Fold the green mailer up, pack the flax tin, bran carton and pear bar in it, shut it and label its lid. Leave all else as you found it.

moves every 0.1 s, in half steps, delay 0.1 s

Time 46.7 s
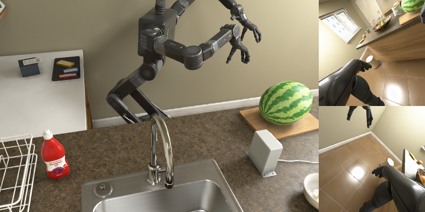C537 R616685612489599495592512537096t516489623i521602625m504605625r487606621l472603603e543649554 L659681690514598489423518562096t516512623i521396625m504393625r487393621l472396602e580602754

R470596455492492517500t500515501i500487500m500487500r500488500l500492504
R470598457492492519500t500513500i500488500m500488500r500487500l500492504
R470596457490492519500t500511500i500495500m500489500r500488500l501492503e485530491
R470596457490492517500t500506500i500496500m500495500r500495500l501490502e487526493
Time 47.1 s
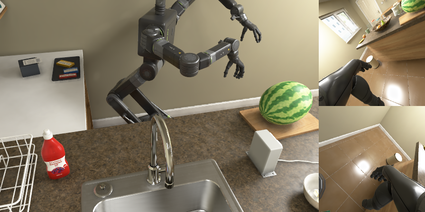C537 R610705603478597489588525541066t515506624i521585625m504588625r487589621l472593608e539658551 L659681689514598489423518562096t516512623i521396625m504393625r487393621l472396602e580602754

R470596457490492517500t500501500i500499500m500499500r500496500
R466598459489492515500t500506500i500496500m500499500
R464596461489494515500t500502500i500499500m500498500
R460596464487494515500t500505500i500497500
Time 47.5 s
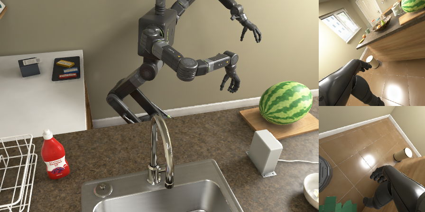C537 R604724595468593481582538544056t515512624i521582625m504585625r488583621l473584609e536664549 L659681689514598489423518562096t516512623i521396625m504393625r487393621l472396602e580602754

R457596466485494515500t500499500i500501500m500498500
R455596470485494513500
R451596473483496512500e492528503
R449594475483496510500
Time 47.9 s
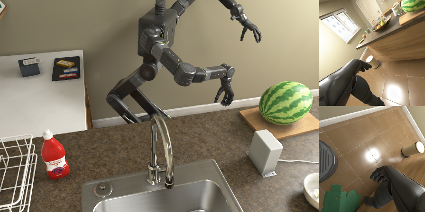C537 R595743588459586471575550542055t515512624i521582625m504582625r488583621l473584609e534671550 L659681689514598489423518562096t516512623i521396625m504393625r487393621l472396602e580602754

R445592475481498510500
R444592477481498510500
R442592479481498510500
R440594482479498508500
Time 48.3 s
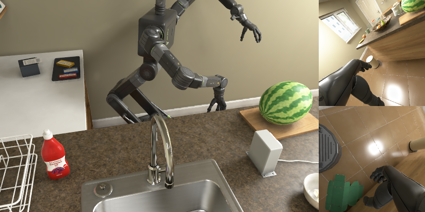C537 R585762582453579460571561536055t515512624i521582625m504582625r488583621l473584609e532677551 L659681689514598489423518562096t516512623i521396625m504393625r487393621l472396602e580602754

R438592484479498508500
R440590482479498508500e500540522
R438592482479498508500e500542526
R438594482479498508500e501546530
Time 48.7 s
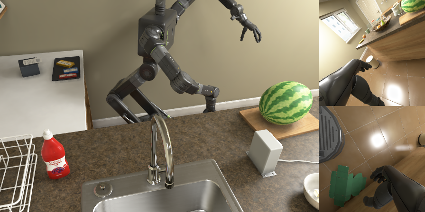C537 R573780578449569448566570528055t515512624i521582625m504582625r488583621l473584609e531686554 L659681689514598489423518562096t516512623i521396625m504393625r487393621l472396602e580602754

R440594484479498508500
R440592482479498508500
R444584483481498508500
R461556490486500505500
